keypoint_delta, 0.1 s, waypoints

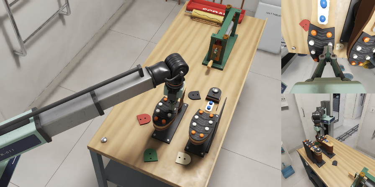R 119 998 804, 0 100 0, 96 0 -27, 0. Base. Camera 1210, -1 75 66, 100 1 0

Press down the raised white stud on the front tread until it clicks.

R488523473501500499501500499 B500500500
